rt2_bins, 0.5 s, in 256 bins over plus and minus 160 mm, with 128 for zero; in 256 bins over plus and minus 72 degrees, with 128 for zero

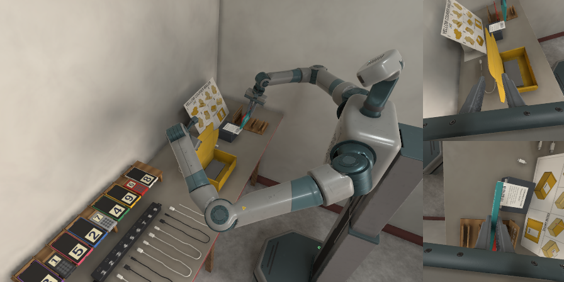R 595 -415 182, 21 -2 -98, 98 -6 21, 11. L 706 121 309, 12 -68 -73, -98 4 -20, 40. Base. Camera 253 928 1096, 31 -70 -64, -91 -42 2

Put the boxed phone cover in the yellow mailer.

0 137 221 127 128 118 128 255 128 128 128 128 128 128 175 128 128 128
